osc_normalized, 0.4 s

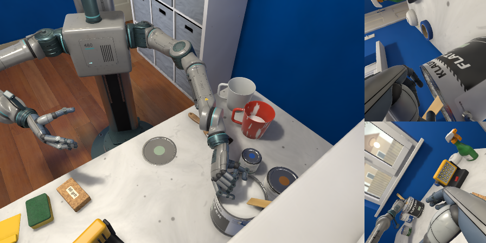R 585 -69 235, -4 100 0, 97 4 -25, 93, tips 15 -10 122, 21 103 119, 5 105 123, -13 105 120, -28 102 98. L 858 401 175, 69 63 -35, -65 76 8, 31, tips 15 -13 109, 15 -83 110, 7 -36 87, -9 -31 78, -18 -32 70. Camera 1125 161 815, -64 15 -75, 20 98 2

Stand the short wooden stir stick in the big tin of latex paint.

[0.000, 0.000, 0.000, 0.000, 0.000, 0.000, -1.00, 0.000, 0.000, 0.000, 0.000, 0.000, 0.000, 0.000, 0.000, 0.000, 0.000, 0.000, 0.000, 0.000, 0.000, 0.000, -0.030, -0.029, 0.020, 0.000, 0.000, 0.000, 0.32, 0.000, 0.000, 0.000, 0.000, 0.000, 0.000, 0.000, -0.007, 0.000, 0.000, 0.000, 0.000, 0.000, 0.000, 0.000]
